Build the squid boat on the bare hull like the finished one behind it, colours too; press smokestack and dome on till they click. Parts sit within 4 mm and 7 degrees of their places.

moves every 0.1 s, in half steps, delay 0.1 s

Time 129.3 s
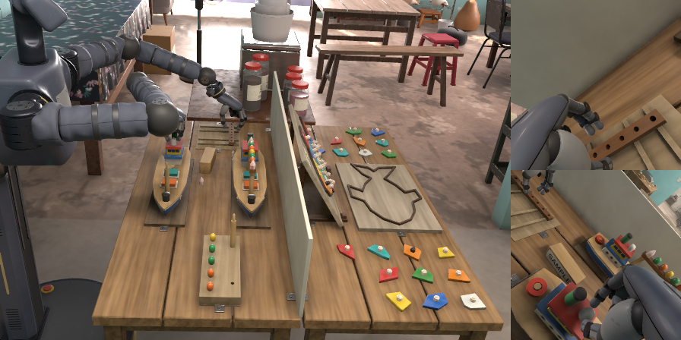C529 R447686646501600498596500528009t517530624i516563626m507545563r490543556l478542551e450634564 L493713732500600500400500497038t515480624i523427626m506427626r490460566l479461559e393640735

R525460450t499494500i499506500m500500506r500498506l500499504
R542482419m500500506r500498504l501498507
R548496405m499500506r500498506
R548500403t499499500m500500502r500499505l500500502e494502390
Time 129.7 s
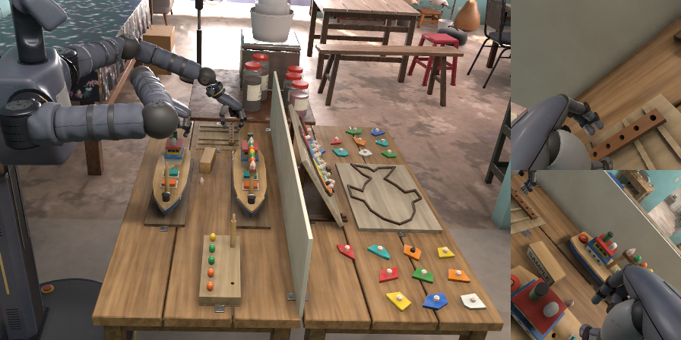C529 R453679633501600498596500528018t516524624i515570626m507544570r490541560l478540556e451630552 L493713732500600500400500497038t515480624i523427626m506427626r490460566l479461559e393639735

R548500403m500500502l500500502e486498386
R548500403m500500502r500500502e478504388
R548500405r500500501e470504393
R548500403500500502500r500500501e462504399
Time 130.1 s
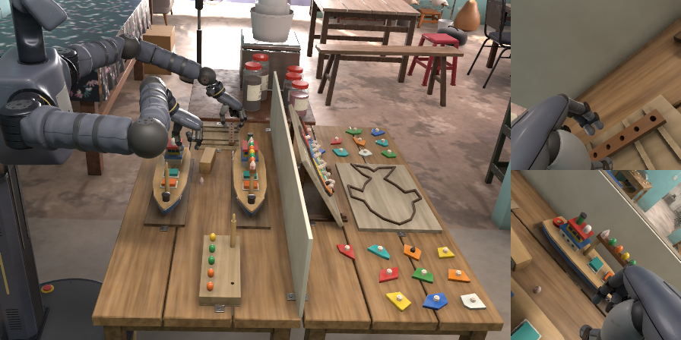C529 R464679612501600498596500528019t515523624i515570626m506544573r490540565l478540558e448631527 L493713732500600500400500497038t515480624i523427626m506427626r490460566l479461559e393639735

R548498403m500500501l501499501
R548498405
R548500405
R548500405e449506425
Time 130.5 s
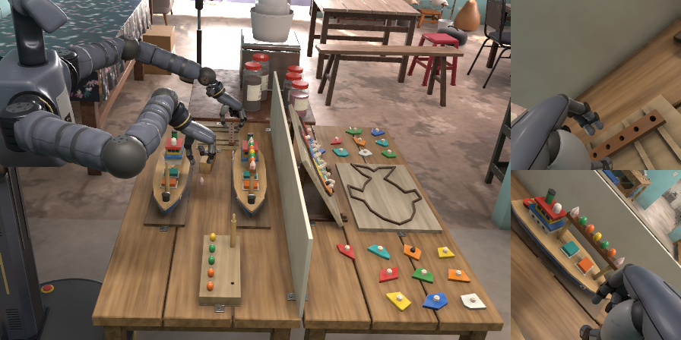C529 R476679588500600498596500529019t515523624i515570626m506544574r490540566l479539560e436633502 L493713731500600500400500497038t515480624i523427626m506427626r490460566l479461559e393640735

R548502403502500500500e447502435
R548502403
R548500403
R548498405
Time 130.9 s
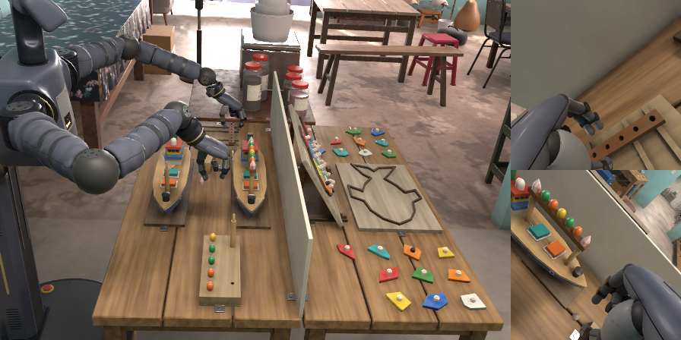C529 R486679569500600500596500529019t515523624i515570626m506544574r490540566l479539560e427634491 L493713731500600500400500497038t515480624i523427626m506427626r490460566l479461559e393640735

R548500405
R546502407
R541508421e474500480
R531516439
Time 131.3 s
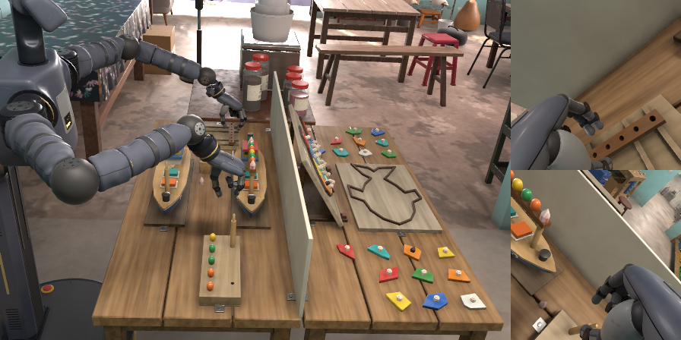C529 R496679549500600500596500529019t515523624i515570626m506544574r490540566l479539560e419636483 L493713731500600500400500497038t515480624i523427626m506427626r490460566l479461559e393640735

R517520468
R504524490500500500500
R500514500
hold
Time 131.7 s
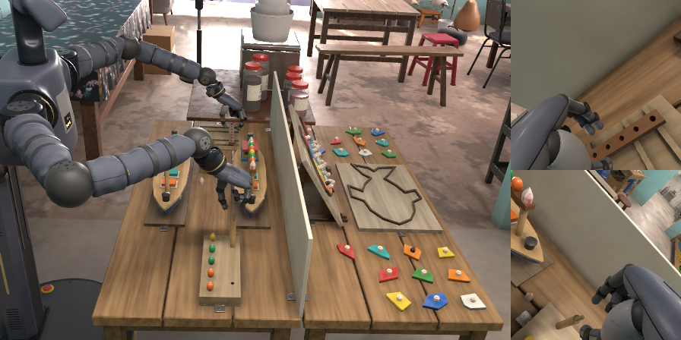C529 R499684543500600500596500529019t515523624i515570626m506544574r490540566l479539560e416637482 L493713732500600500400500497038t515480624i523427626m506427626r490460566l479461559e393640735

hold
R500510500t500504500i500496499
R500522500t500503500i500495499
R500530498t501509498i501489497m500500498r500500498l500500498
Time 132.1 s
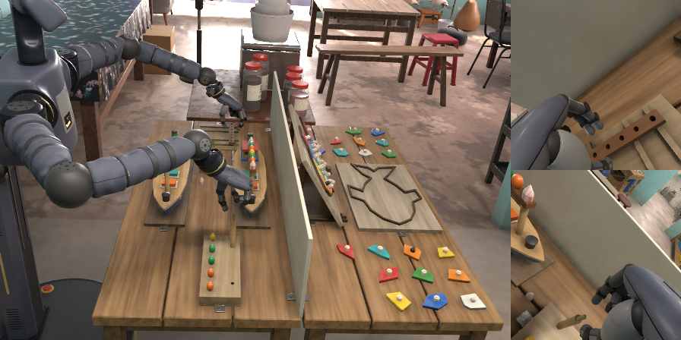C529 R499686543500600500596500529015t515526624i515567625m506544574r490540566l479539560e416638482 L493713731500600500400500497038t515480624i523427626m506427626r490460566l479461559e393640735

R500534500t500501500i500499500m500500501r499500500l500499500
R500540500t500507499i500494499m500500499r500500499l500500499
R500538500t499499501i499502501m500500501r500500501l500500501
R500532500t500502501i500499501
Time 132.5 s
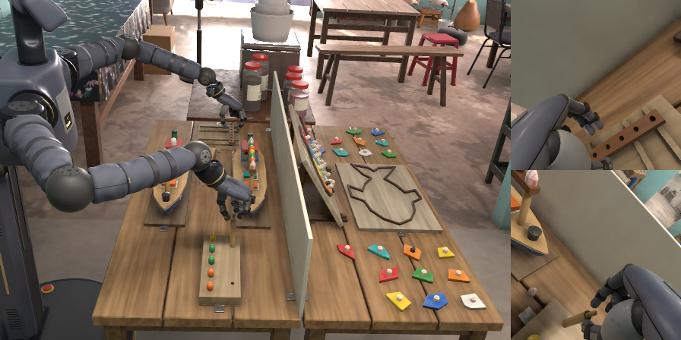C529 R499694543500600500596500529007t516531623i516562624m506544573r490540565l479539559e416640482 L493713731500600500400500497038t515480624i523427626m506427626r490460566l479461559e393640735

R500524500t500502501i500499501
R498514500t500504500
Rt499505500i500495500
Rt499505500i500496500
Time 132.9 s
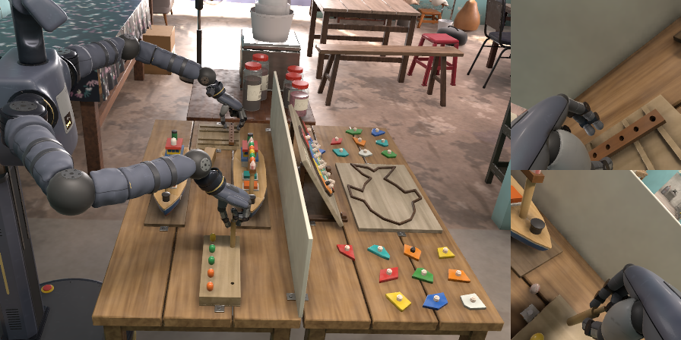C529 R499698543500600500596500529004t515533624i516561625m507544574r490540566l479539559e417642482 L493713731500600500400500497038t515480624i523427626m506427626r490460566l479461559e393640735

Rt500501500i500499500
Rt501507497i501493497m500500499r500500499l500500499
Rt502514494i503485494m500500497r500500497l501500497
Rt502520492i503481492
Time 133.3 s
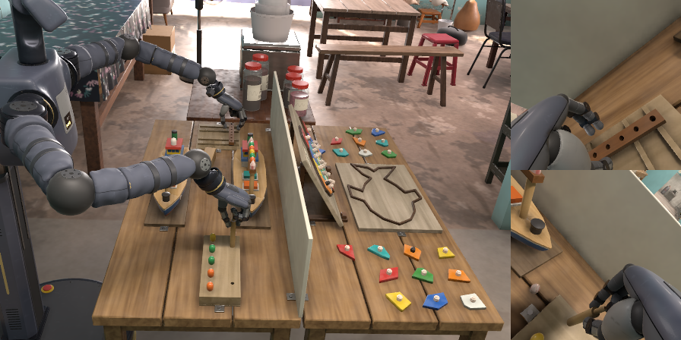C529 R499698543500600500596500529002t515535624i516559625m507544574r490540566l478539559e416642482 L493713731500600500400500497038t515480624i523427626m506427626r490460566l479461559e393640735

R500498500t502519493m500500497r500500497l501501497
R500488500m500500497r500500497l501501497
R500476500i503483493m500500497r500500497
R498454500m500500497r500500497l500500498
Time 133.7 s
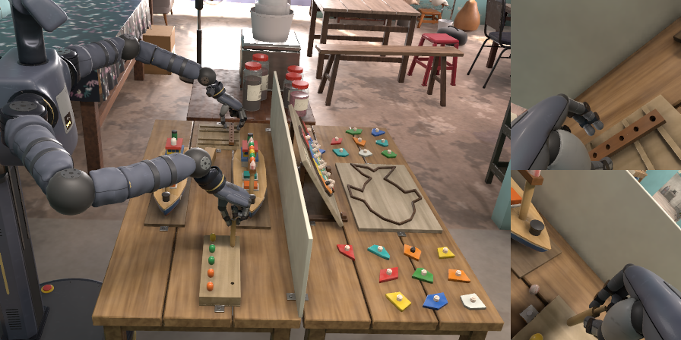C529 R500695543500600500596500529001t515535624i516558625m507544569r490540561l479540554e416641482 L493713731500600500400500497038t515480624i523427626m506427626r490460566l479461559e393640735

R494438508e500476498
R479444536m500500497r500501497l500500498e508476504
R463460569500500500500
R454474587m500500497l500501498
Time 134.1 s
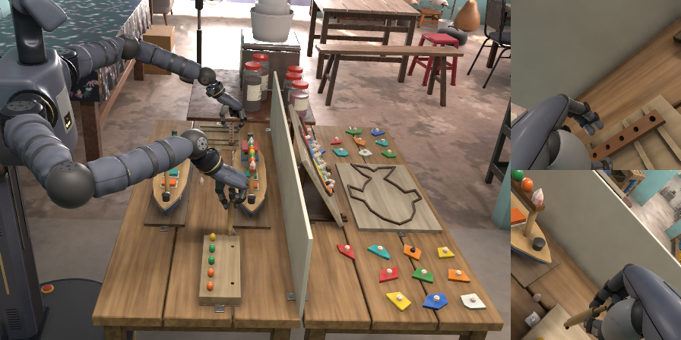C529 R496685548500600500596500529001t515535624i516558625m507544566r490540558l479540553e417637482 L493712731500600500400500497038t515480624i523427626m506427626r490460566l479461559e393640735

R450482593
R448486593m500501498r500501499l500501499
R448486593502500500500e541486537
R448486593502500498500
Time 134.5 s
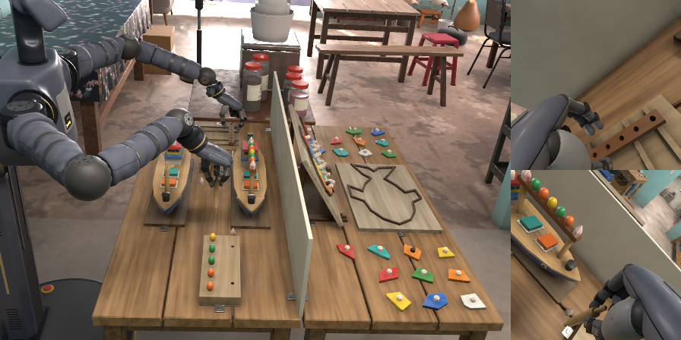C529 R485681568500600500596500529001t515535624i516558625m507545564r490541557l478541551e424636488 L493713731500600500400500497038t515480624i523427626m506427626r490460566l479461559e393640735

R448486593t503518493m500500499r499501499l500501500
R448486595
R448486595
R448486593e552484581
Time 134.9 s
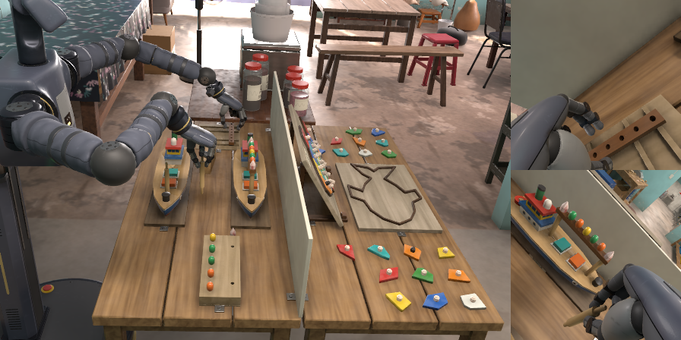C529 R473678589502600500596498528001t515536624i516558625m507545563r490542556l478542551e434634499 L493713731500600500400500497038t515480624i523427626m506427626r490460566l479461559e393640735

R448486593e548478587
R448486593e544482593
R448486593500500498500e538482601
R448486593e530480607
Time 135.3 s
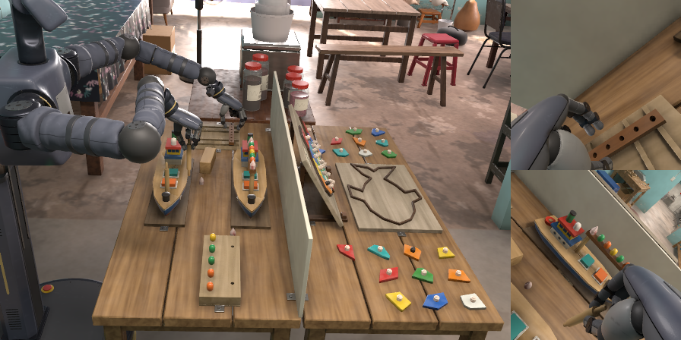C529 R462675610502600500596498528001t516536624i516558625m507545563r490542556l478542551e445630519 L493713731500600500400500497038t515480624i523427626m506427626r490460566l479461559e393639735

R450488591
R452492585
R457502575
R473524547
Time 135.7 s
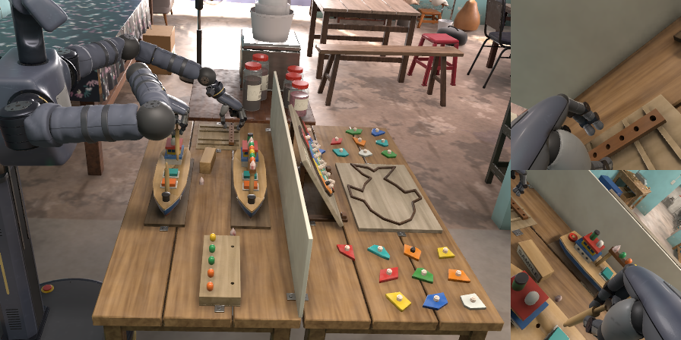C529 R451673629502600500596498528001t516536624i516558625m507545563r490542556l478542551e450626542 L493713732500600500400500497038t515480624i523427626m506427626r490460566l479461559e393640735

R488544520502500500500
R498542504
R500530500e500510504
R498514500
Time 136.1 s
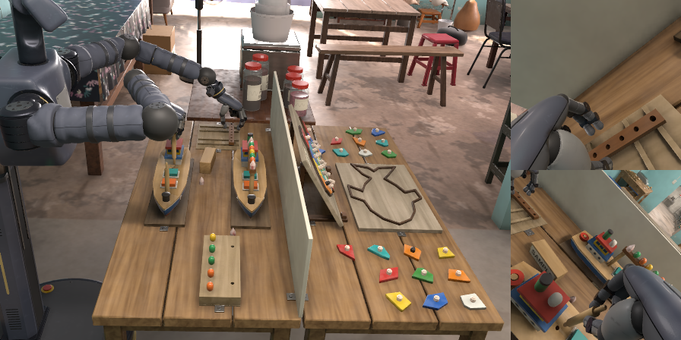C529 R448681634502600501596498528001t516536624i516558625m507545563r490542556l478542551e451631550 L493713731500600500400500497038t515480624i523427626m506427626r490460566l479461559e393640735

R498504500
hold
hold
hold
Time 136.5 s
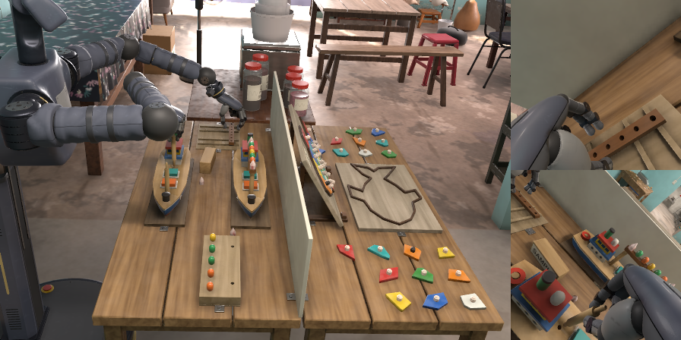C529 R448682634502600501596497528001t516536624i516558625m507545563r490542556l478542551e451631550 L493713732500600500400500497038t515480624i523427626m506427626r490460566l479461559e393640735

hold
R498500500
R494502502
R492504504
R494506504
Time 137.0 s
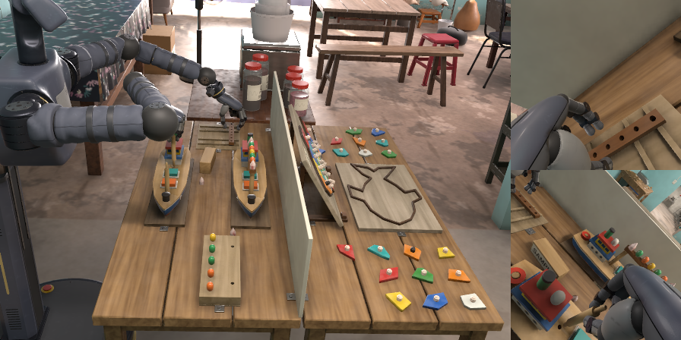C529 R448682634502600501596497528001t516536624i516558625m507545563r490542556l478542551e451631550 L493713732500600500400500497038t515480624i523427626m506427626r490460566l479461559e393640735

R496508502
R498510500
R498510500
R500510500
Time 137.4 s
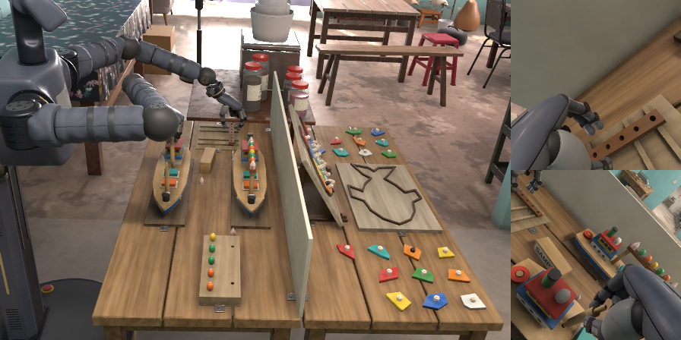C529 R447684635502600501596497528001t516536624i516558625m507545563r490542556l478542551e451632551 L493713732500600500400500497038t515480624i523427626m506427626r490460566l479461559e393640735

R500512498
R500512498
R500510500
R500508500
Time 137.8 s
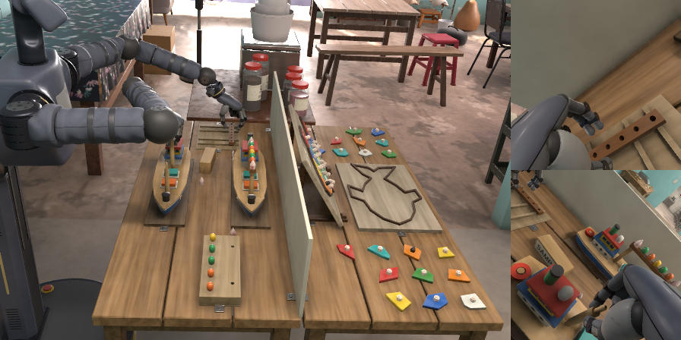C529 R447686635502600501596497529001t516536624i516558625m507545563r490542556l478542551e451634551 L493713732500600500400500497038t515480624i523427626m506427626r490460566l479461559e393640735

R500510500
R500512500
R500510500
R498510500
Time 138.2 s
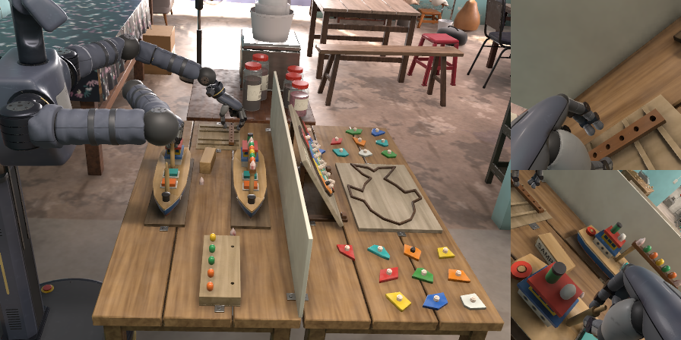C529 R447689635502600501596497528001t516536624i516558625m507545563r490542556l478542551e451635552 L493713732500600500400500497038t515480624i523427626m506427626r490460566l479461559e393640735

hold
R500502500
hold
hold
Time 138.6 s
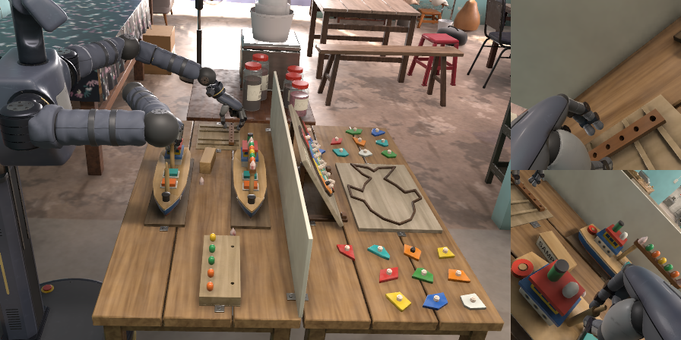C529 R447690635502600501596497528001t516536624i516558625m507545563r490542556l478542551e451636552 L493713732500600500400500497038t515480624i523427626m506427626r490460566l479461559e393640735

hold
R500498498t501509497i502491497 L500506500t500499500i500503499m500501499
Rt499500500i500499500 L498512498t500493499i500505499m500504499r500500499
R500498500t500499500i500501500 L498520498t500497500i500503500m500503500r500500501
R500496500t500498500i499503500 L500526500t500497500i500501500m500501500r499500500
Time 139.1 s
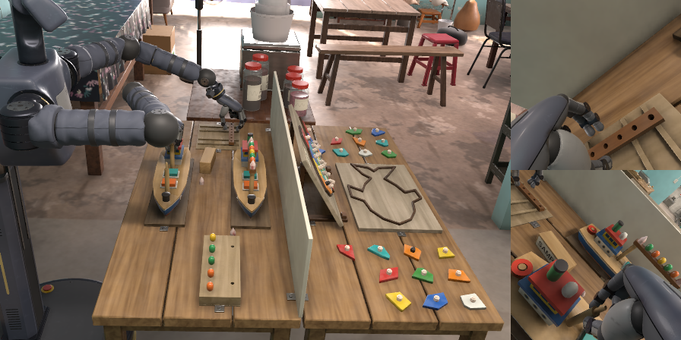C529 R447690635502600501596497528003t515534624i516559625m507545563r490542556l478542551e451636552 L493715731500600500400500497032t515476624i523430625m506429625r490460566l479461559e393640735

R500490500t501497500i500504500 L500522500t501492499i500505499m500504499r500500498l500499498
R500480500 L500516500t500497500i500505500m500504500r500501500l500500501
R498458500t500497500i500502500m500500502r500499502l500499501 Lt500498501r500500501l500500501
R500440494t499495500i499503500m500497504r501497503l501498505e498462492 Lt499499501i500503501m500503501
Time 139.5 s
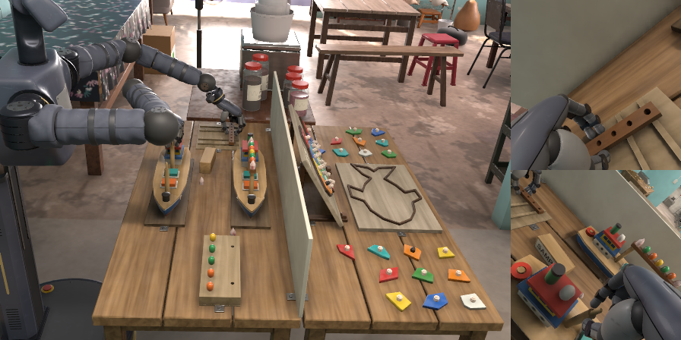C529 R447686635502600501596497528008t516531624i516563625m507545563r490542556l478542551e451635552 L493719731500600500400500497023t516471624i523435625m506433625r490460565l479461559e394642734

R511446470t499494500i499505500m500499505r500499506l500499503 L498500498i500505500m500504500
R521466444r500500504l501499505 Lt500496500i500506500m500505500
R530494419m499502505r500499503l501499504 L500498498t500495500i500504500m500505500
R536516407500500502500m499500506r500500502 Lt500500499i500500499m500505500
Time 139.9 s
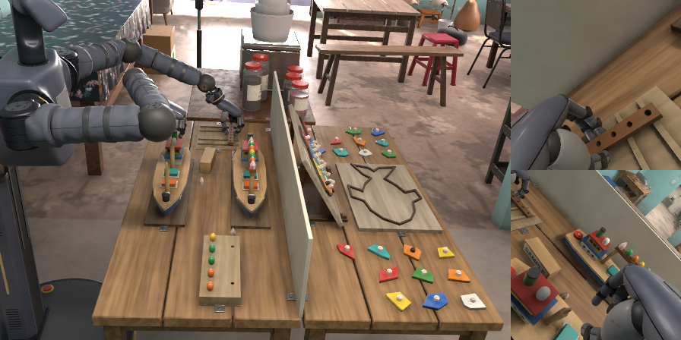C529 R450677627503600501596497528016t515525624i515568625m507544568r490540562l478540556e451629544 L492719731500600500400500497018t515471625i524439626m506438625r490460566l479461560e394642734

R538526403r500500502l500499502e476514386 Lt500495498i500504498m500501499
R538526403m500499503r500500502 L500498500t501486496i499508498m500504498r500500497l500500498
R538524403m500500502r500500502l500500501 L500488502t502478493i498511497m500507496l501500497
R536526403 L498476498t503477493i498512497m499509496r500500497
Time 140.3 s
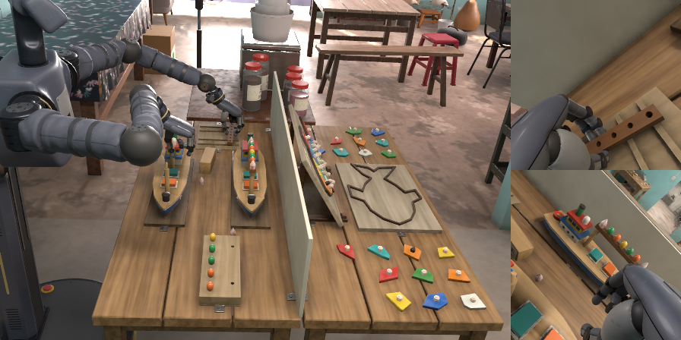C529 R459682605502600501596498528016t515525624i515569625m506543573r490540564l478539559e446632520 L493719731500600500400500497016t514470624i524440626m506438625r490460565l478461559e394643735

R536526403r500501501e444516405 L494462484i498512496m499510496r500500497l501499497
R538524403498500502500 L485452466t503479493r500500497
R538526401r500500501 L477454438r500500497l500500498
R536528403 L466466417r500500497l500500498
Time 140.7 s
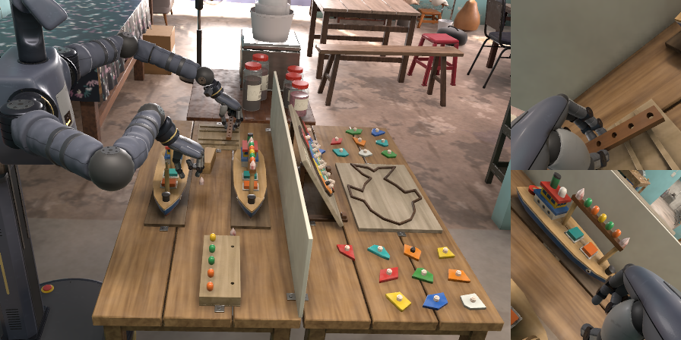C529 R467688584501600500596499529016t515525624i515569625m506543574r490540566l479539559e433636498 L491710726500600500400500497015t514469624i524440626m506439625r490460561l479460555e391638736

R538524403 L462468405
R538524403 L462468405r500499497l500499498
R538524403500500500500 L462468405
R538524403 L462466405
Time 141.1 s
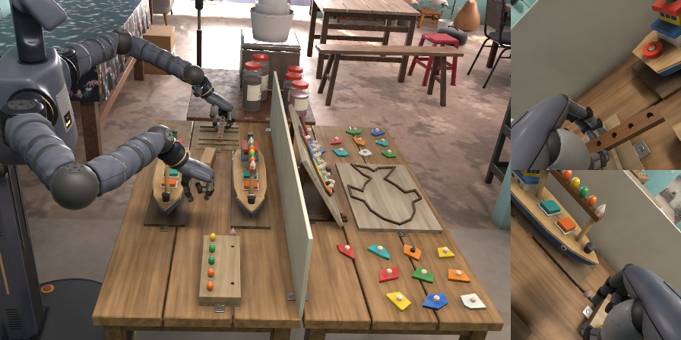C529 R475693562500600500596499529016t515525624i515569625m506543574r490540566l479539559e418639483 L483703705500600500400500497015t514469624i524440626m506439625r490460558l478459553e387636738

R538526405 L462468405t504479493r500499499l500499498
R536526407 L464470405e518482492
R531530421e472498485 L464468405
R523532442 L462468405r500499499
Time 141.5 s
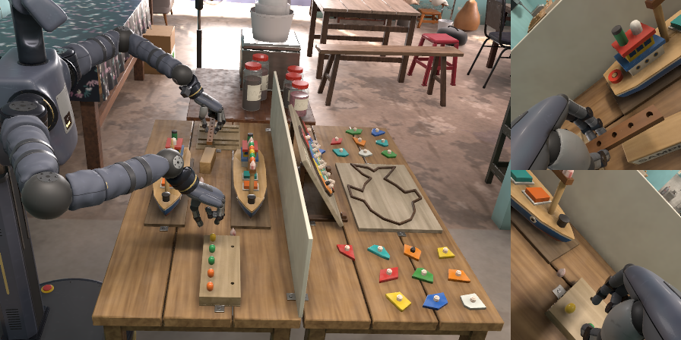C529 R484700542500600500596500529016t515525624i515569625m506543574r490540566l479539559e407640476 L474696684500600500400500497015t515469624i524440626m506439625r490459557l478458551e389633737

R511528470498500500500 L462468405
R502526492 L462470405
R500512500500500500500 L464468405
R500504500 L464468405
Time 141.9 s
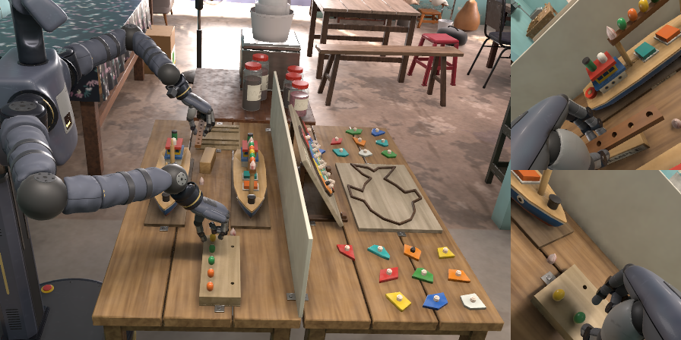C529 R486705536500600500596500529016t515525624i515569625m506543574r490540566l479539559e405640475 L466689663500600500400500497015t515469624i524440626m506439625r490458556l478458551e398630732

L462468405e561472451
L462468405e563468443
L462468405e565468431
L462468405e563470425
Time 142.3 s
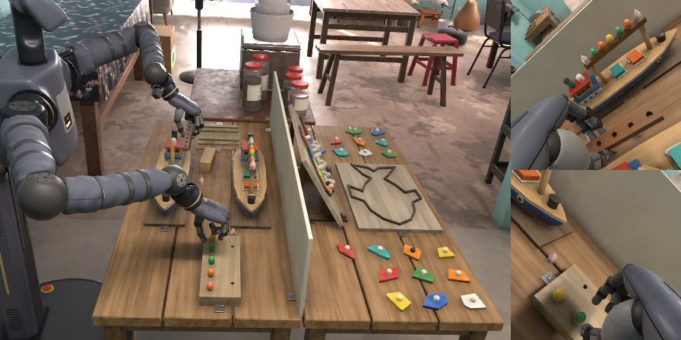C529 R486705536500600500596500529016t515525624i515569625m506543574r490540566l479539559e405640475 L458682642500600500400500497015t515469624i524440626m506439625r490458556l478458551e411624721

L462468405e558468419
L464470409e552470413
L468482421e543478421
L475496436
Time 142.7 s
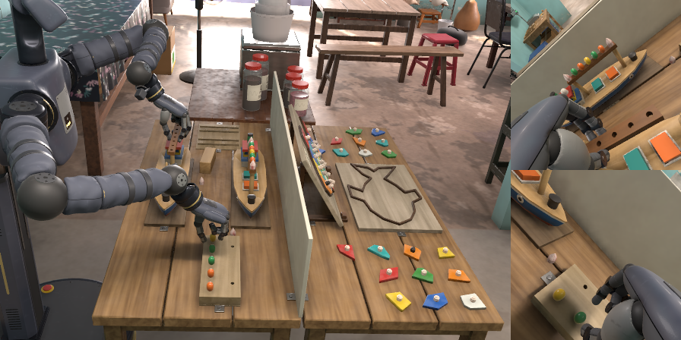C529 R486705536500600500596500529016t515525624i515569625m506543574r490540566l479539559e405640475 L450675621500600500400500497015t515469624i524440626m506439625r490458556l478458551e425617703

L485510464
L496518490
L500514502
hold
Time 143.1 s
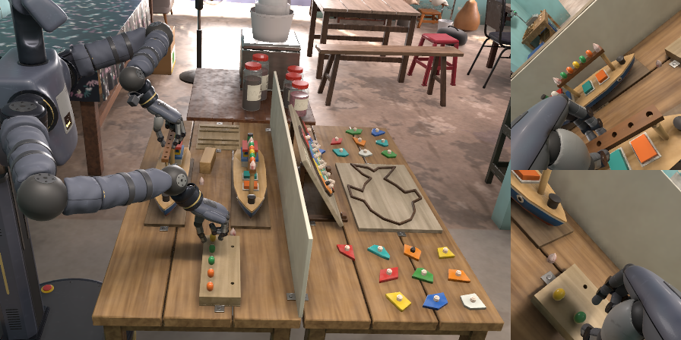C529 R486706536500600500596500529016t515525624i515569625m506543574r490540566l479539559e405641475 L448677615500600500400500497015t515469624i524440626m506439625r490458556l478458551e430617694

hold
hold
L500500500
L500504502496498496500
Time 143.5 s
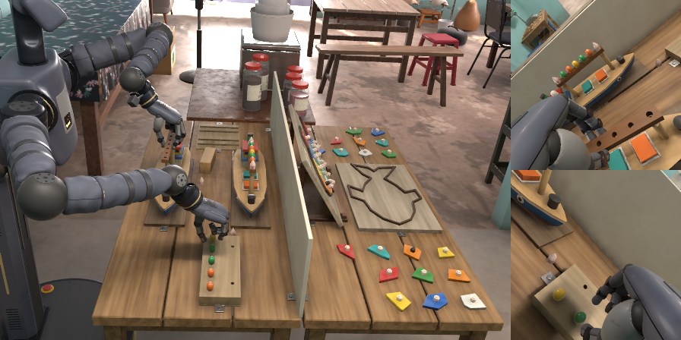C529 R486705536500600500596500529016t515525624i515569625m506543574r490540566l479539559e405641475 L447678615500600500400500497015t515469624i524440626m506439625r490458556l478458551e430617694

L500506502494496494500
L500508502496496494500
L500510502498498496500
L500512500
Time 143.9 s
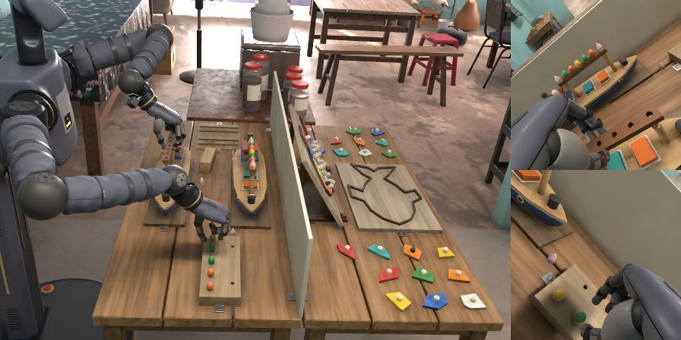C529 R486705536500600500596500529016t515525624i515569625m506543574r490540566l479539559e405641475 L448679615504600497400503494015t515469624i524440626m506439625r490458556l478458551e430619695

L500512500
L500510500
L500510500
L500510500
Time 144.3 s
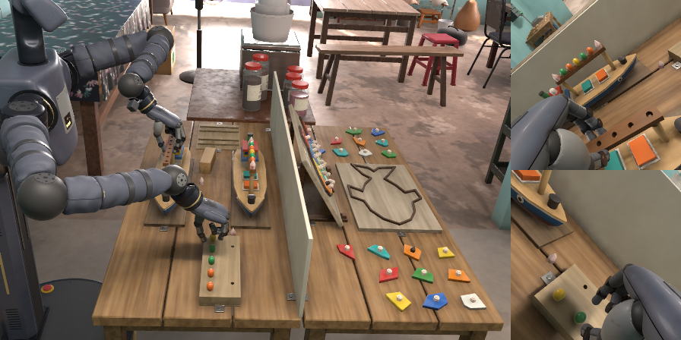C529 R486705536500600500596500529016t515525624i515569625m506543574r490540566l479539559e405641475 L448682615504600497400503494015t515469624i524440626m506439625r490458556l478458551e430620695

L500512500
L500512500
L498510502
L498510502
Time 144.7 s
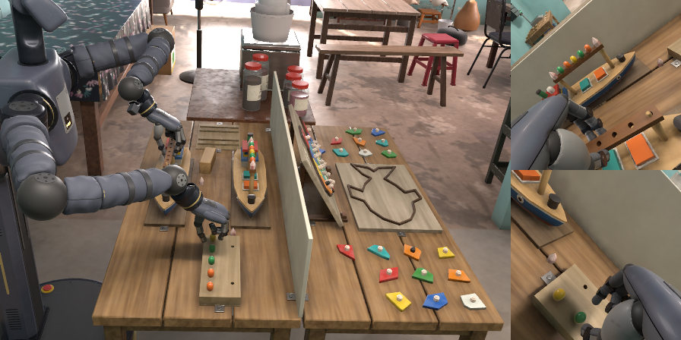C529 R486705536500600500596500529016t515525624i515569625m506543574r490540566l479539559e405641475 L448684615504600497400503494015t515469624i524440626m506439625r490458556l478458551e431622694

L500510500
hold
hold
hold
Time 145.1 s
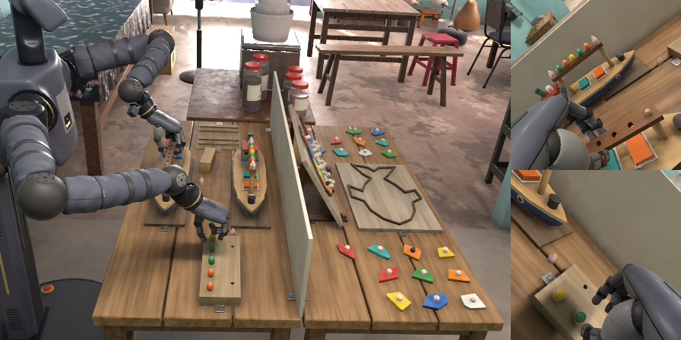C529 R486705536500600500596500529016t515525624i515569625m506543574r490540566l479539559e405640475 L448685615504600497400504494015t515469624i524440626m506439625r490458556l478458551e431623694

hold
hold
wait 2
Lt502479493i497513495r499499500
hold
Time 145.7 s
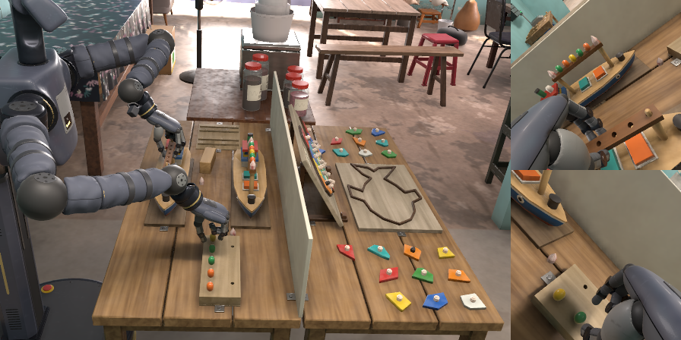C529 R486705536500600500596500529016t515525624i515569625m506543574r490540566l479539559e405641475 L448685615504600497400504494015t515469624i524440626m506439625r490458556l478458551e431623694

hold
hold
hold
hold
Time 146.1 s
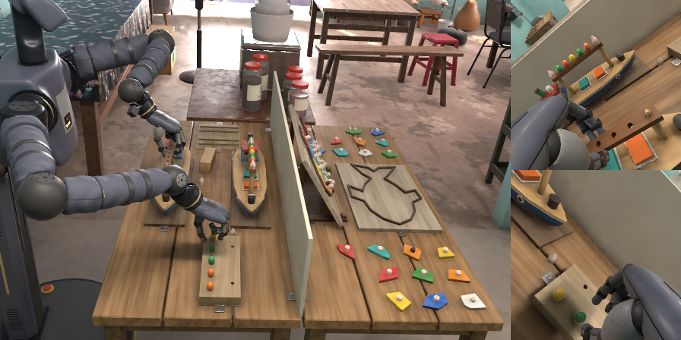C529 R486705536500600500596500529016t515525624i515569625m506543574r490540566l479539559e405641475 L448685615504600497400504494015t514469624i523440626m506439625r490457556l478458551e431623694

hold
hold
hold
hold
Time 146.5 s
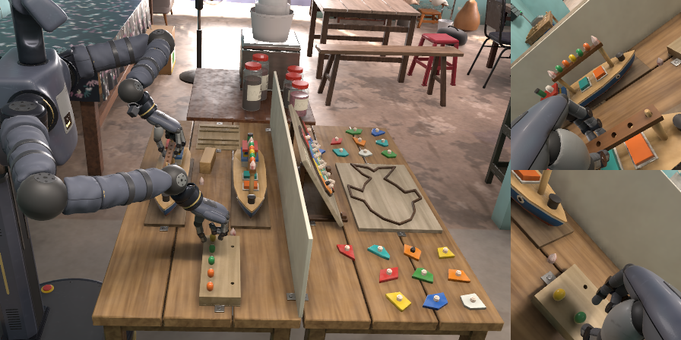C529 R486705536500600500596500529016t515525624i515569625m506543574r490540566l479539559e405641475 L448685615504600497400504494015t514469624i523440626m506439625r490457556l478458551e431623694

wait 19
R500508502t500501500i500499500 Lt502483495i499510497m500508497
R500518502t501504499i501495499r500500499 L500500502t501493499i500504499m500503499
R500528500t500501500i500499500r500501500 Lt500501500i500499500m500499500
R500532500t500503500i500496499m500500499r500500499 L500498500t500502500i499498500m500498500
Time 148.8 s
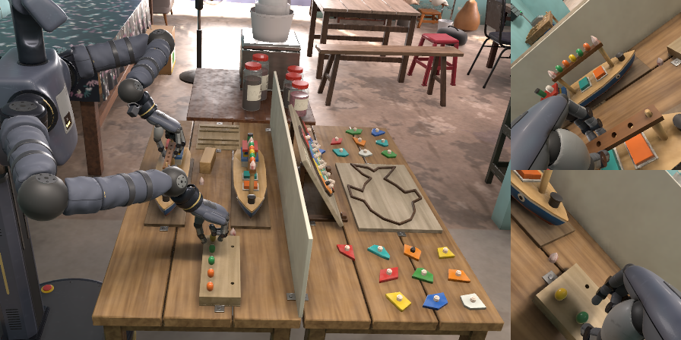C529 R486707536500600500596500529014t515526624i515568625m506543574r490540566l479539559e405641475 L448685615504600497400504494016t514470625i524440626m506439625r490457556l478458551e431623694

R500530500t500500501i500499501m500501500r500500501 L500492500t500503500i499497500m500497500e498488498
R500522500t500503501i500497501 L500480500t500503500i500496500m500496500
Rt500503500i500497500m500500501 L500458502t500504500i500493500m500494500r500500503l500501501
R498502500t500505500i500494500 L500444508500502500500t501502500r500501504l501502505
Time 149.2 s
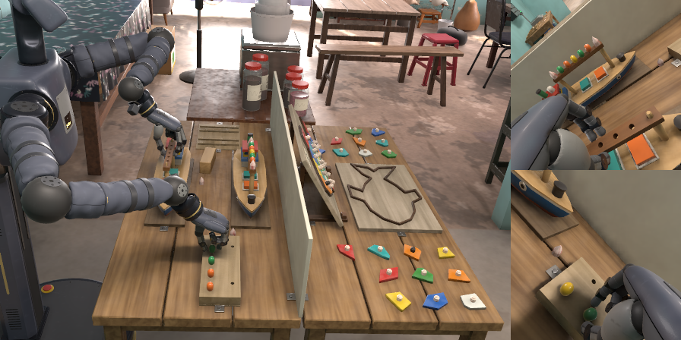C529 R486714536500600500596500529012t515528624i515566626m506544574r490540566l479539559e406643476 L448683615504600497400503494022t514473625i523437626m506436625r490457556l478458551e430621694

Rt500505500i500494500 L507456532500512500500r501504505l500501504
R500500502i500495500 L513478558500524500500r500502505l501501506
Ri501496499r500500499 L519496576500532500500r500499504e432514605
R500498502t501508497i502490496m500500498r500500498l500500499 L520508584502536500500r500499503l501501504e420522606
